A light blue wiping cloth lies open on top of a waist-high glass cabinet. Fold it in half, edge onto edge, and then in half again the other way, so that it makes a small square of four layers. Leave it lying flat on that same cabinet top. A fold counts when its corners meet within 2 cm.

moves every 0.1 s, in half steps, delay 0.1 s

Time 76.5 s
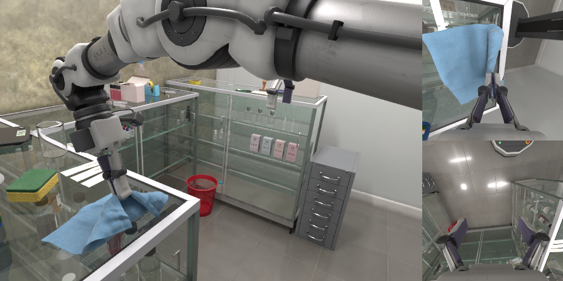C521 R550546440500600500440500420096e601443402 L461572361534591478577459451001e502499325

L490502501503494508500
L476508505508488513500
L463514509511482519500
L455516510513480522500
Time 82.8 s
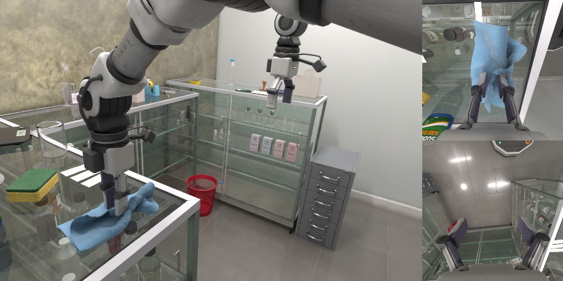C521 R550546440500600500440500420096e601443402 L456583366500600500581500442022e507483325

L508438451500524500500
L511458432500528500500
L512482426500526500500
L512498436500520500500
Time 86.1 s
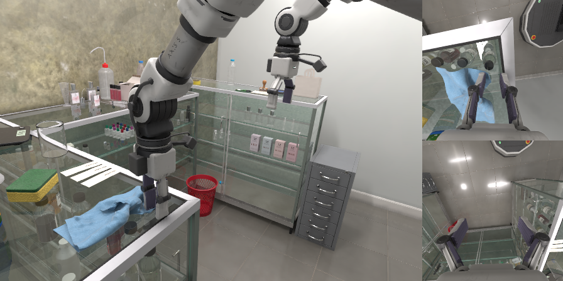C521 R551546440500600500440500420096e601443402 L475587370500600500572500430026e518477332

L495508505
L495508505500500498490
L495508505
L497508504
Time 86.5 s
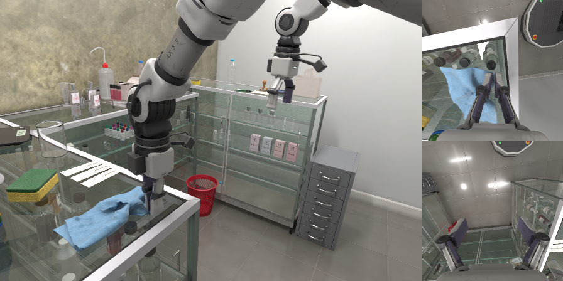C521 R551546440500600500440500420096e601443402 L474587371499600500572500430003e517478332

L498508502
L500508500500500500500
L500508498
hold
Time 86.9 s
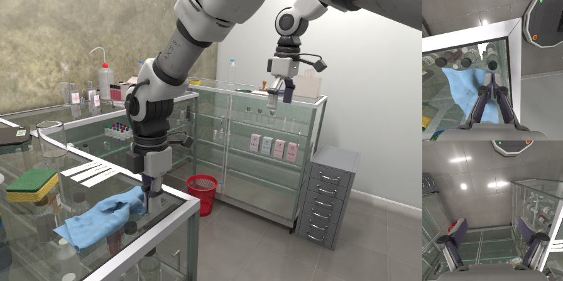C521 R551546440500600500440500420096e601444402 L473587372499600500572500430002e517479332

L502504498
L504492499495506495500
L506476499493514491500
L508460501489522489500
L510454503487528490500
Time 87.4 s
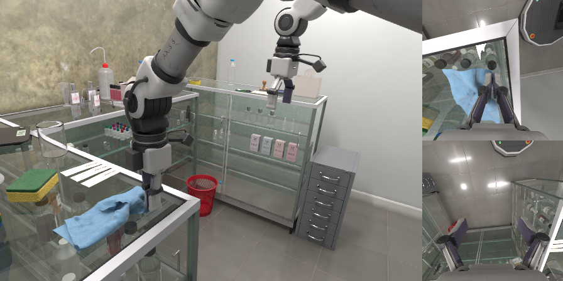C521 R550546440500600500440500420096e601444402 L473585372503600497569496427002e517479332

L511460505487532490500
L513470504489536491500
L511476507489536493500
L511478507489536495500
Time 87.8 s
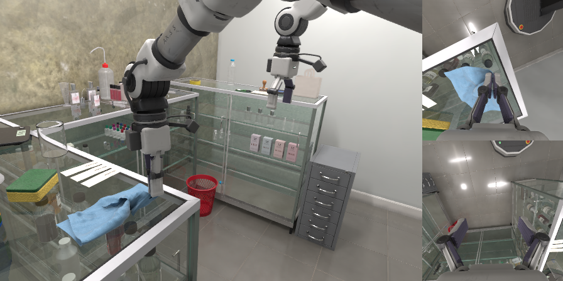C521 R550546440500600500440500420096e601443402 L475577373508599486547484413002e519480335

L511480509489536495500
L509480511492536497500
L509480511492536499500
L508480511492534499500
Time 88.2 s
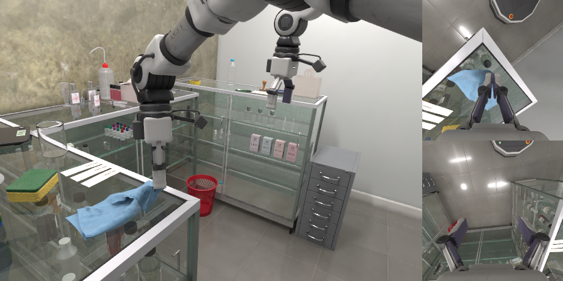C521 R550546440500600500440500420096e601443402 L476574375506597478525477406002e521482337

L505484509494526499500
L505488507496518501500
hold
hold
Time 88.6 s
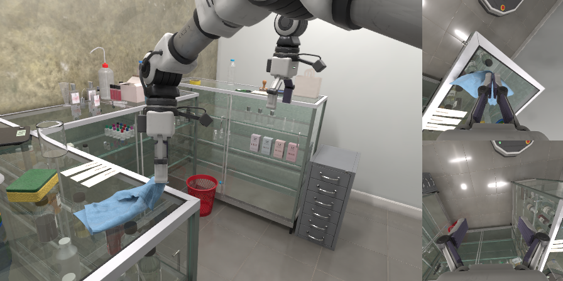C521 R550546440500600500440500420096e601443402 L477573378502596473506472404002e523484339

hold
hold
L506492503502510500500
L511496509502520500500
L516500512504528501500
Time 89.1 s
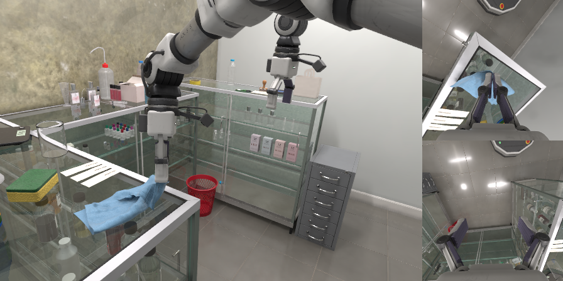C521 R550546440500600500440500420096e601443402 L477573378501596473503473404002e524483340

L518504514506534501500
L518508514506536499500
L514512514504536499500
L510512515504534499500
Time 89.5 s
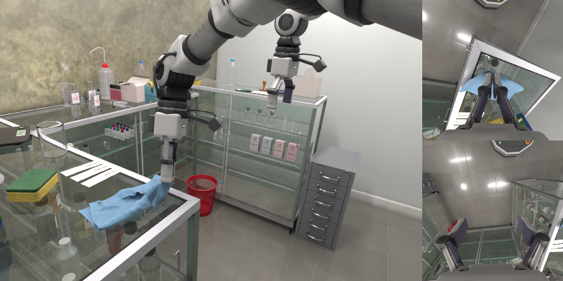C521 R551546440500600500440500420096e601443402 L480574381495597476481476405002e528482342

L506512515506532499500
L504510512504526497500
L503508508504520497500
L502502502502510500500
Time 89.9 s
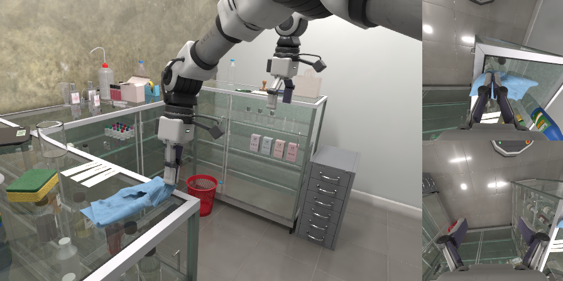C521 R550546440500600500440500420096e601443402 L481578385491598480459478411002e530483343

hold
hold
hold
L493494507502504500500
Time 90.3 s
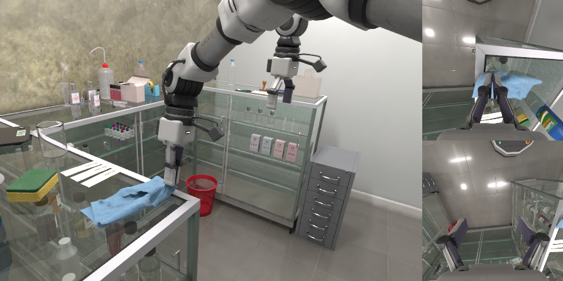C521 R551546440500600500440500420096e601443402 L481578385490598481456479413001e530483343

L482490516504508499500
L477494527504510497500
L478500535506514497500
L489512538508516497500
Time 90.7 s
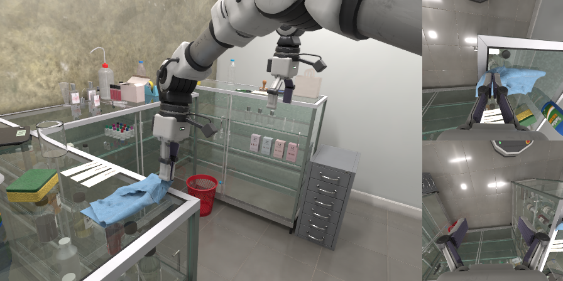C521 R551546440500600500440500420096e601443402 L477578391491598484449481416001e526489343

L500520534510516497500
L507522523508512497500
L510516513506508497500
L507508505
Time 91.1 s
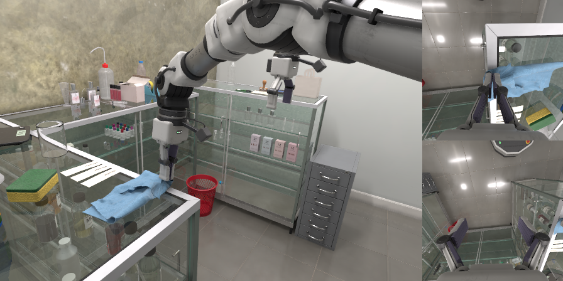C521 R551546440500600500440500420096e601443402 L477582396492599488442486420001e525494344

hold
L502498498502500500500
hold
hold
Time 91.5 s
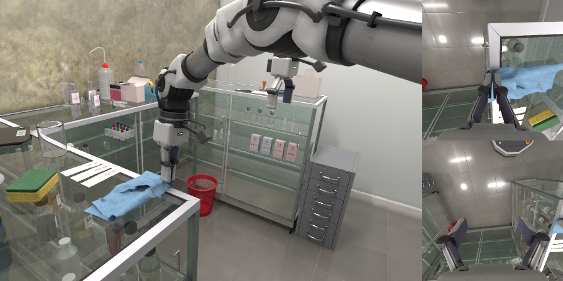C521 R551546440500600500440500420096e601443402 L477583397493599490442487420001e525495344

L503486496504500497500
L503472494507500495500
L503460492511500492500
L505454489513500492500
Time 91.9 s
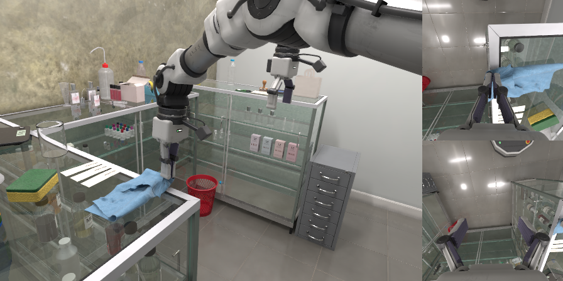C521 R551546440500600500440500420096e601443402 L477579396495600493442491419001e525492344

L508450485515500490500
L508450483517502488500
L509454479518502485500
L509456479519500487500
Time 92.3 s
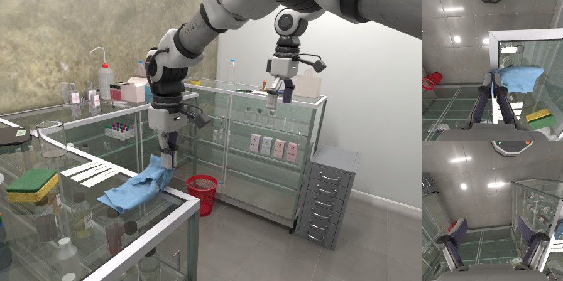C521 R550546440500600500440500420096e601443402 L478572393502600503441504419001e525481340

L508454481519500489500
L510454485515500492500
L511458489
L509458493
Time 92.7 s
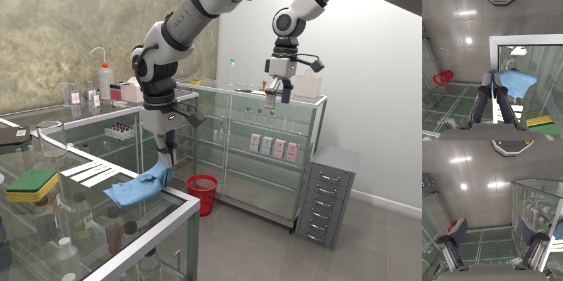C521 R550546441500600500440500420096e601443402 L479568390510599513442516420001e524474335

L507494495
L498512500
hold
R496500501 L496502501502500500500
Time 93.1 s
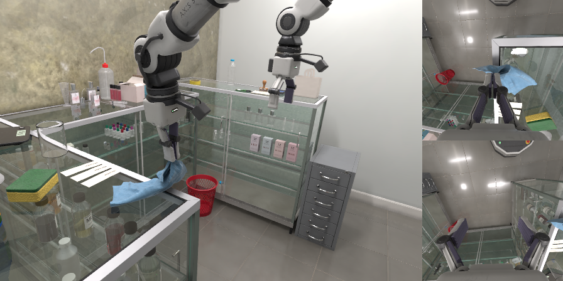C521 R551546440500600500440500420096e601443402 L480566390510599513442517420001e524472334

hold
hold
L505496495
R502498498
